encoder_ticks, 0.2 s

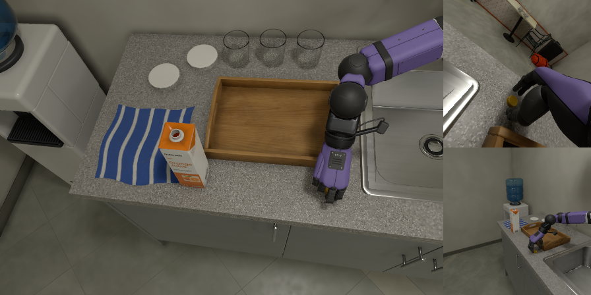R joints -19 -6 88 -57 -49 -11, 248 271 933, 1 0 -100, 10 99 0, 38, tips 15 21 122, 24 74 123, 6 74 123, -8 31 78, -19 32 70. Torso joints 542. Base. Camera 396 590 1727, 16 -45 -88, -99 -13 -11
1832,1985,3051,1401,1489,1927,38,15,21,122,24,74,123,6,74,123,-8,31,78,-19,32,70,542,0,0,2048

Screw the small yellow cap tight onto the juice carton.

1833,1984,3046,1407,1493,1918,38,15,21,122,24,73,123,6,74,123,-8,32,77,-17,32,70,542,0,0,2048
